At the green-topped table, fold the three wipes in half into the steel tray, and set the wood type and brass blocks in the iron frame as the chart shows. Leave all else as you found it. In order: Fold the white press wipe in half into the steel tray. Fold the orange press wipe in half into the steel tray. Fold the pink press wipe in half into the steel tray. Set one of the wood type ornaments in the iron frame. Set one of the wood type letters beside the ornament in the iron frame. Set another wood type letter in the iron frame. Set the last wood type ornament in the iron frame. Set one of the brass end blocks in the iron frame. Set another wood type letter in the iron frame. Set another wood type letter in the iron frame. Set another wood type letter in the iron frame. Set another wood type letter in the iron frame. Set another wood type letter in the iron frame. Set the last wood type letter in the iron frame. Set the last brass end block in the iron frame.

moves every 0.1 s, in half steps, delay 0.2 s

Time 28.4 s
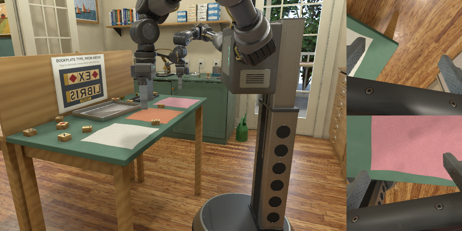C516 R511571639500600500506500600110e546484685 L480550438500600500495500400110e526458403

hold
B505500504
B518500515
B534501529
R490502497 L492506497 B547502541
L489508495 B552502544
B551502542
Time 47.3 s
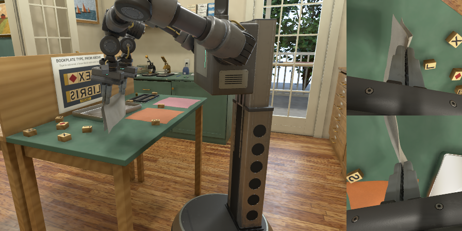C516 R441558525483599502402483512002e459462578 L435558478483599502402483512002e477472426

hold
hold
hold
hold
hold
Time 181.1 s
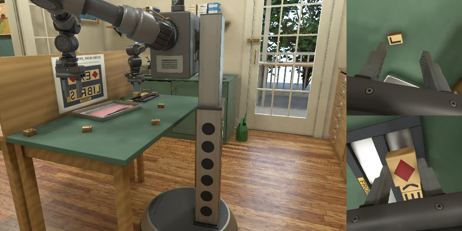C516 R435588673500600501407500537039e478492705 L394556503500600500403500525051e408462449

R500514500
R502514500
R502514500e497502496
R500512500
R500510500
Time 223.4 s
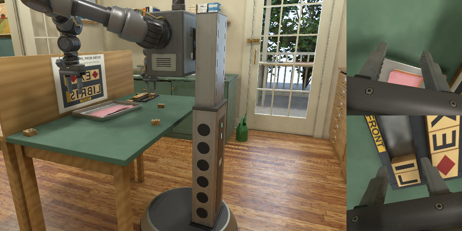C516 R458587690499600500407500537049e507489711 L388556524500600500409500541051e392462469

R439498421500496498500e411498468
R439500417500496500500
R441504419500496500500
R441500419500496500500
R441502419500494500503
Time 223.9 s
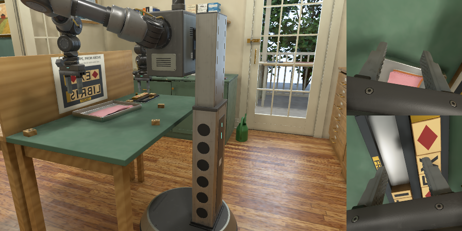C516 R445586672500600500406500534052e487489703 L388557524500600500409500541051e392462469

R441500419
R441502421500496500500e421500440
R448510430500496500500
R458518445
R475526467
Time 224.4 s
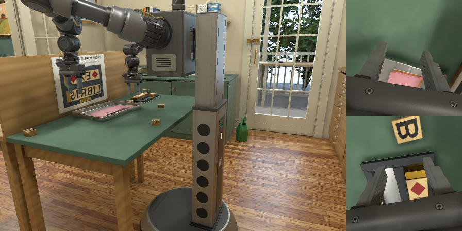C516 R431586653501600500405500530055e467490689 L388557524500600500409500541051e392462469

R490530487
R500532498
R502530502
R500524500
R500516500
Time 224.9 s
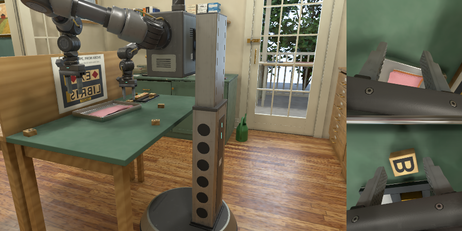C516 R426592647500600500404500530055e463494686 L388557524500600500409500541051e392462469

R500508500
hold
hold
R500500500
hold
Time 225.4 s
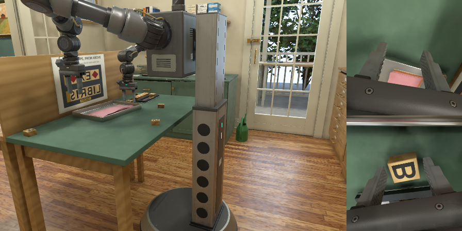C516 R426596647500600500404500529055e463497685 L388557524500600500409500541051e392462469

R500500500500500500497
R500500500500500500497
hold
R500500500500500500497
hold
R500500500500500500497
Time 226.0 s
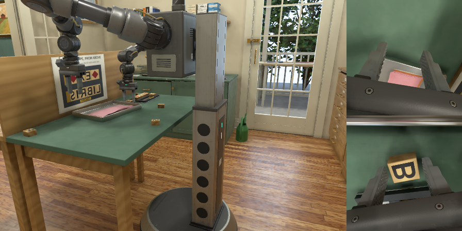C516 R426596647500600500404500530049e463497685 L388557524500600500409500541051e392462469

hold
R500500500500500500497
hold
R500500500500500500497
hold
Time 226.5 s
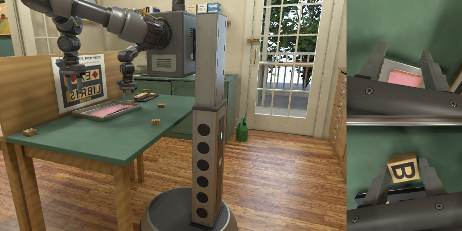C516 R426596647500600500404500530043e463497685 L388557524500600500409500541051e392462469

R502498500500500500497
hold
R500498500500500500497
R500500500500500500497
R500500500500500500497
R500500500500500500497
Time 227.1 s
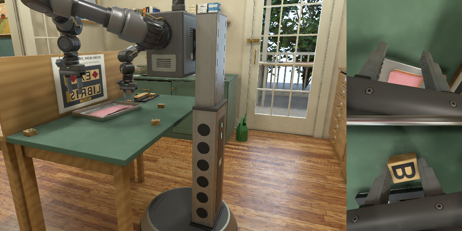C516 R426596647500600500404500529039e463497685 L388557524500600500409500541051e392462469

R500500500500500500497
R500500500500500500497
R500498500500498500497
R500490500500496500497
R500480500500492500497
R500466500500486500497
R502456500500478500497
R504454503500472500497
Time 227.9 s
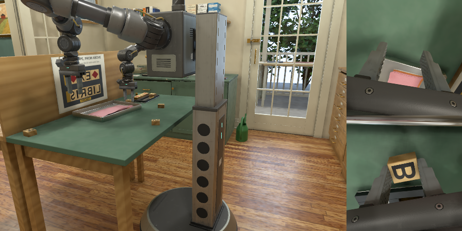C516 R426593647500600500403500526039e463495686 L388557524500600500409500541051e392462469

R507460507500466500497
R512474513500462500497e511472509
R514486516500458500497e514474512
R515496520500458500500
R515500520500458500500
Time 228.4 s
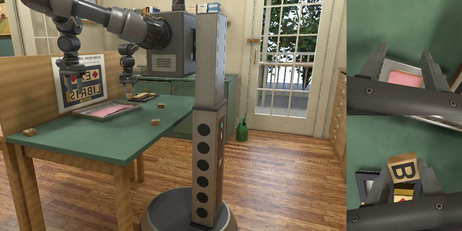C516 R427585648500600500400500503039e465488687 L388557524500600500409500541051e392462469

R517500520500458500500
R517498518500458500500
R517498520500456500500
R517500520500458500500
R517500520500458500500
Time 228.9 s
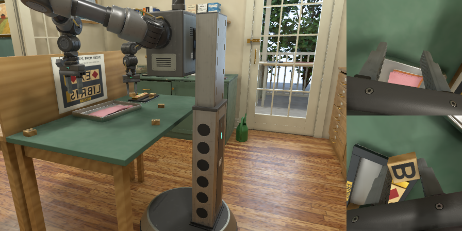C516 R431584653500600500407500464039e470485691 L388557524500600500409500541051e392462469

R517500518500458500500
R517500518500458500500
R517500520500458500500
R517500520500458500500e518488512
R517500520500456500500
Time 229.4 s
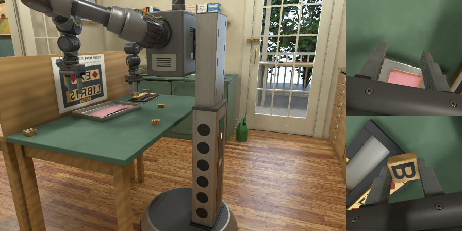C516 R435584658500600500423500436039e473484694 L388557524500600500409500541051e392462469

R515498520500458500500
R517500518500458498500
R517500520500458500500
R517500520500456500500
R515498520500458500500
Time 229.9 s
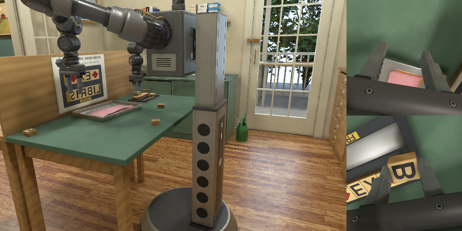C516 R439584663500600500453500412039e479482698 L388557524500600500409500541051e392462469

R517498518500458500500
R517500518500458500500
R517500520500456500500e526510517
R517500520500458500500
R517500520502458500500
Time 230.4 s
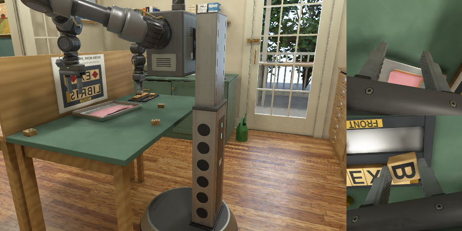C516 R443584667500600500484500401039e483482700 L388557524500600500409500541051e392462469

R515500520502458500500
R515500518500458500500
R515500518500458500500
R517500520500458500500
R517500520500456500500e526508513
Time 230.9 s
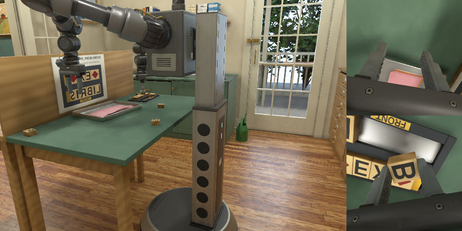C516 R447584672500600500524500403039e489483703 L388557524500600500409500541051e392462469

R519500520500458500500e530516514
R517500520500458500500
R517498520500458500500
R515498518500456500500
R517500518500456500500
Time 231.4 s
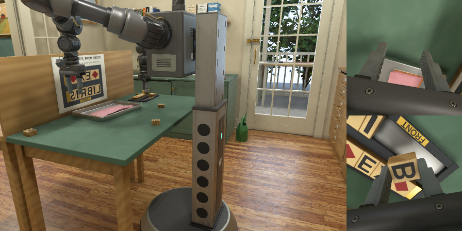C516 R451584677500600500556500417039e496484706 L388557524500600500409500541051e392462469

R517502520500458500500
R517502520500458500500
R515504520500458500500e521510507
R513506520500458500500e521516507
R513508518500466498500
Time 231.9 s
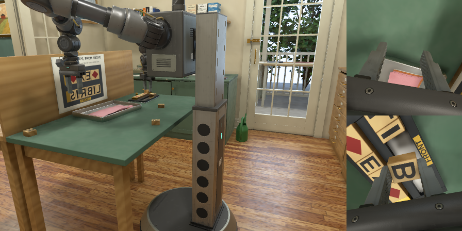C516 R455584682499600500582501443039e501485708 L388557524500600500409500541051e392462469

R510508513500476500500
R505506505500486500500
hold
R500500500500498500497
hold
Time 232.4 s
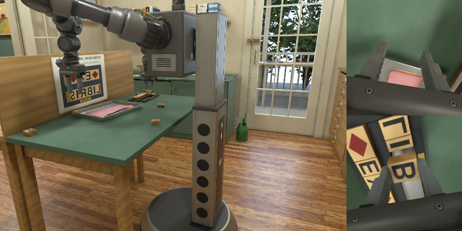C516 R457586685500600500593500463039e504487709 L388557524500600500409500541051e392462469

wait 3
R500504500
R500510500
R500516500500502500500
R500518500
R500518500
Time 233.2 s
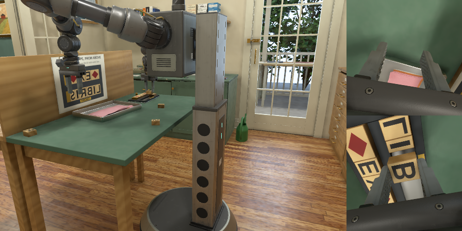C516 R457587685500600500593500463039e504488709 L388557524500600500409500541051e392462469

R500516500
R500514500500500500497
R500514500500500500497
R500514500
R502512500
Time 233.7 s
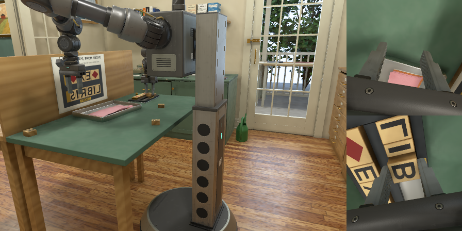C516 R457591685500600500593500462039e503490709 L388557524500600500409500541051e392462469

R502508502
hold
R501502504
hold
R500502502
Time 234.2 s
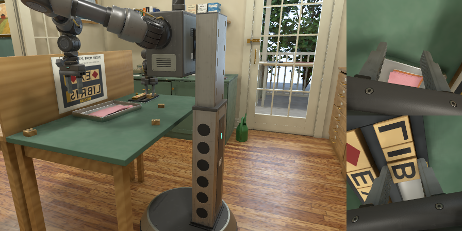C516 R457594686500600500593500462039e503491709 L388557524500600500409500541051e392462469

hold
R500502502
hold
hold
hold
R502500500502500500510
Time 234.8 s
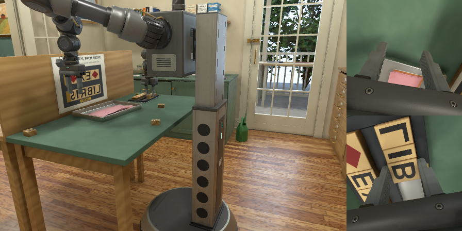C516 R457594686500600500593500463039e503491709 L388557524500600500409500541051e392462469

hold
hold
R500498500
hold
hold
hold
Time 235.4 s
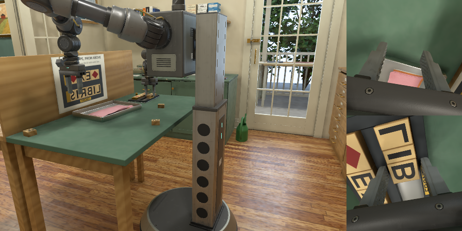C516 R457594686500600500593500463049e503491709 L388557524500600500409500541051e392462469

R500482500
R500462498498502500500
R493446493498512500500
R490446483498526500500
R483460478498536500500
R482476474498540502500
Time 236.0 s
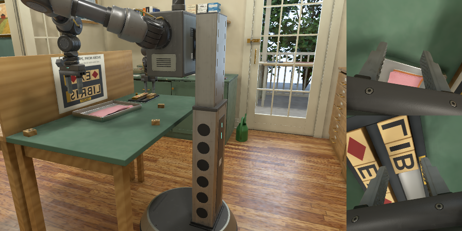C516 R456585685499600499589500455049e504487709 L388556524500600500409500541051e392462469

R480488474496540503500
R480494472496540503500
R480496474496540503500e477494491
R480496472498542502500e477498491
R480496474498542502500e479498493
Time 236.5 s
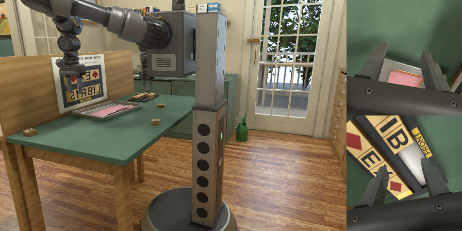C516 R452582678497600498570500428049e500486708 L388556524500600500409500541051e392462469

R480498474498542502503
R480494474499542504500
R482498474499542504500
R480496474499540504500
R480496474498540502500
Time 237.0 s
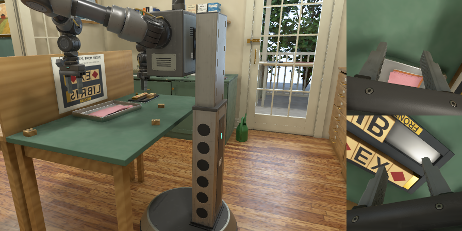C516 R447581672494600498540501408052e495486706 L388557524500600500409500541051e392462469

R480496474498542502500
R480496474499542504500
R481496476501542504500
R481496476501542504500
R481496476501540504500
